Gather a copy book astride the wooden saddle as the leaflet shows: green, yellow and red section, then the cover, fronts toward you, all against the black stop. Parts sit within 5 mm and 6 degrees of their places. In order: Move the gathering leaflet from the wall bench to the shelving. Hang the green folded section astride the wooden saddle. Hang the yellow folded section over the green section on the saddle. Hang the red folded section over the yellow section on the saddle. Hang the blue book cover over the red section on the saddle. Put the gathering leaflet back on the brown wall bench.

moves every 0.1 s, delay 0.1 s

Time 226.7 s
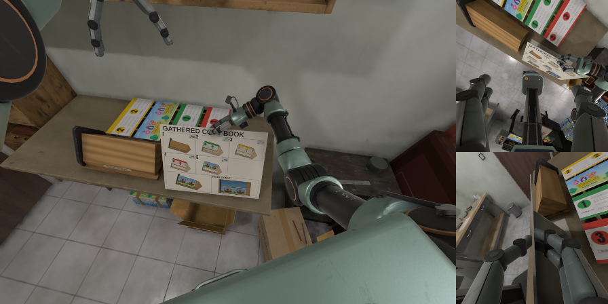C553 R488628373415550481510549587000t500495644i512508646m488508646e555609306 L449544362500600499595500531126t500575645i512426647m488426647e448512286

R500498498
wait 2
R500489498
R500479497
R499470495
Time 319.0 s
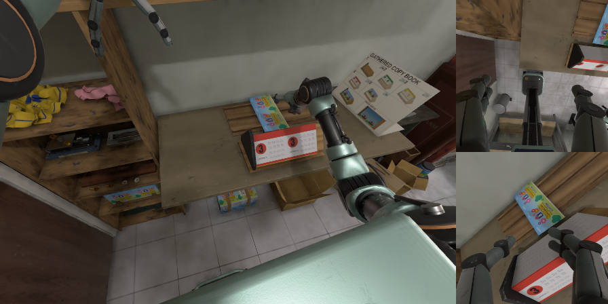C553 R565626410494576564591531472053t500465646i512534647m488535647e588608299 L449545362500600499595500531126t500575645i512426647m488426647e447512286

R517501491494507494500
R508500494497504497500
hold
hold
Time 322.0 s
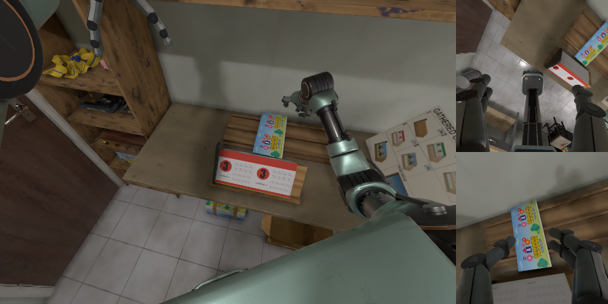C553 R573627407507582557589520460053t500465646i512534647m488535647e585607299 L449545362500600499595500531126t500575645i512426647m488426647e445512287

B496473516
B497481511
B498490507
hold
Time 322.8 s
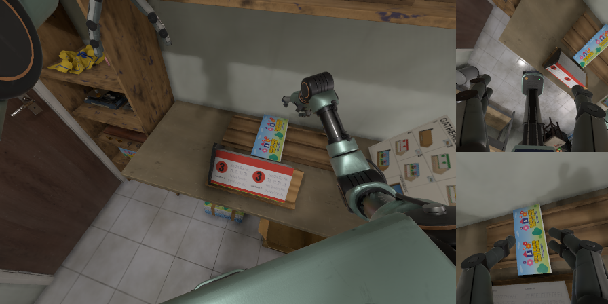C553 R573627406507582557589520460053t500465646i512534647m488535647e588607301 L449545362500600500595500531126t500575645i512426647m488426647e448511286

hold
hold
hold
hold
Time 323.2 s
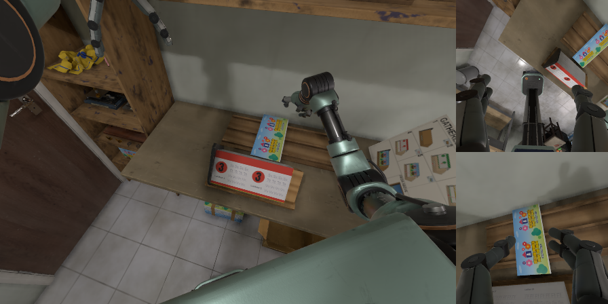C553 R573627406507582557589520460053t500465646i512534647m488535647e587607300 L449545362500600499595500531126t500575645i512426647m488426647e447512286

hold
R499503499
R500509500500501499500
R500518501500502498500
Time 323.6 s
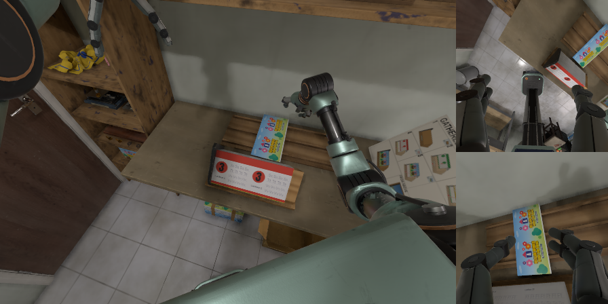C553 R574628407507582557589520460053t500465646i512534647m488535647e588607300 L449545362500600499595500531126t500575645i512426647m488426647e448511286

R498527501500502498500
R497536502499503497500
R497541503499504497500
R497545504499504497500
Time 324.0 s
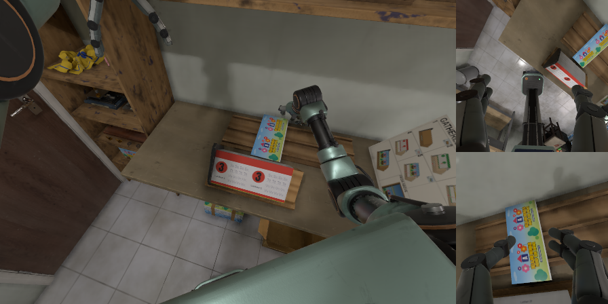C553 R573642408512582556588516456053t500465646i512534647m488535647e582611299 L449545362500600499595500531126t500575645i512426647m488426647e447511286

R498547504500504496500
R498543503500503497500
R498541502500503497500 L500500496
R499533501
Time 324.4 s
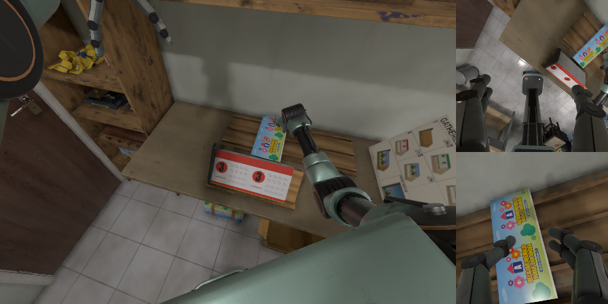C553 R573662410519582554587512451053t500465646i512534647m488535647e574614299 L449545362500600499595500531126t500575645i512426647m488426647e448511286

R499527500500501499500
R499516499
R499508499
hold
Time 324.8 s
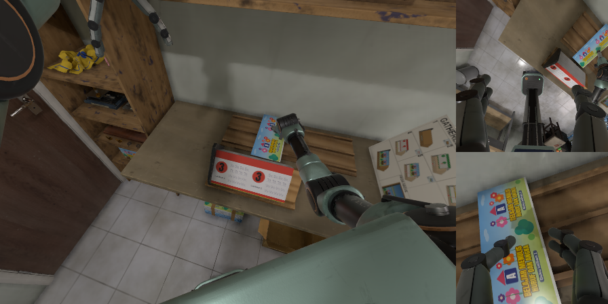C553 R573673411521582553586510450053t500465646i512534647m488535647e569613301 L449545362500600499595500531126t500575645i512426647m488426647e448511286

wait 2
R500499498
R500500498
R500507498
R499513498
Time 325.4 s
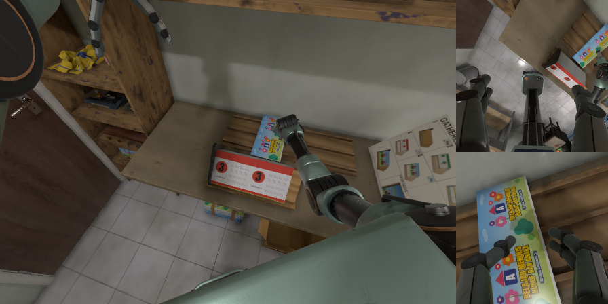C553 R573674411521582553586511450053t500465646i512534647m488535647e569613301 L449545362500600499595500531126t500575645i512426647m488426647e448511286

R498514499501501501500
R498512499501501502500
R498509499502500504500
R498505499502499506500
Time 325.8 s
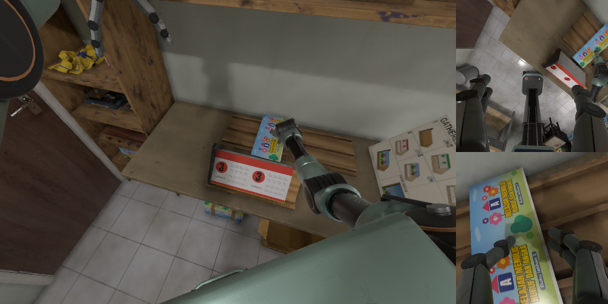C553 R572680411520582554585512449053t500465646i512534647m488535647e567613302 L449545362500600499595500531126t500575645i512426647m488426647e448511286

R498504498502500507500
R497501499503500508500
R497499499504500510500
R498498499505500513500
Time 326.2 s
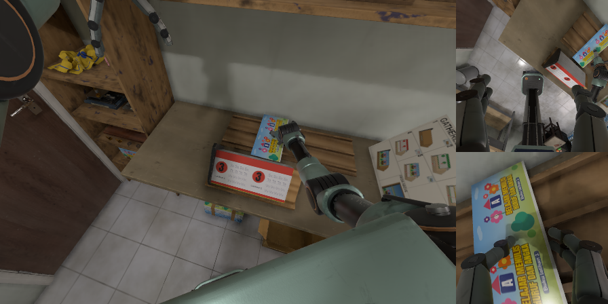C553 R571682411512582557584522450053t500465646i512534647m488535647e569613301 L449545362500600499595500531126t500575645i512426647m488426647e448511286

R500495498505500516500m500499500
R502492497505500517500
R503489498506500518500
R503487497507500518500
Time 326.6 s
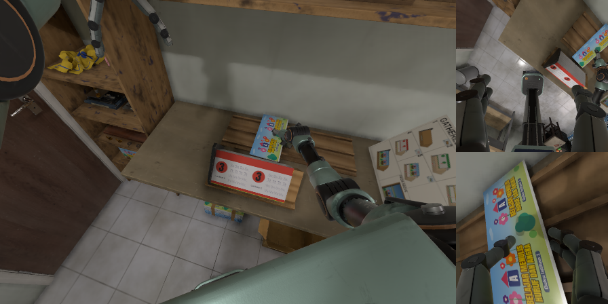C553 R571680411495578562576543452053t500465646i512534647m488534646e576614297 L449545362500600499595500531126t500575645i512426647m488426647e448512286

R503486497506499517500
R502487497506499515500
R501489498506500515500
R499490498505500514500
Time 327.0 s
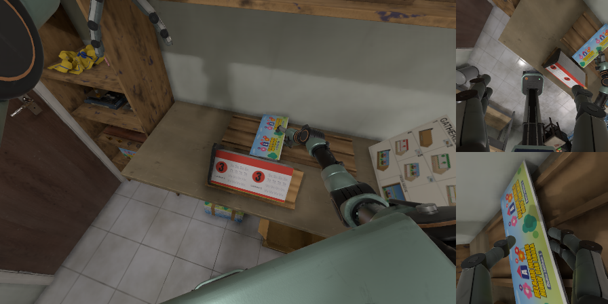C553 R572675411476569569563565457053t500465646i512534647m488534646e585614294 L449545362500600499595500531126t500575645i512426647m488426647e447511286

R498485500504500513500
R497481499504500513500
R496479499504500512500
R496480499504500509500t500504500i500496500m500496500
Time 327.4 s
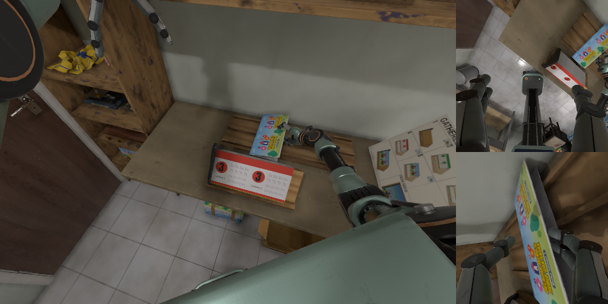C553 R571670411464558573548579462053t500465646i512534647m488534646e589613292 L449545362500600499595500531126t500575645i512426647m488426647e447511286

R494481500503500508500t500512500i500488500m500488500
R493484500502500507500t500512500i500488500m500488500
R491486501502500505500t500512500i500488500m500488500
R490490501501500503500t500512500i500488500m500488500
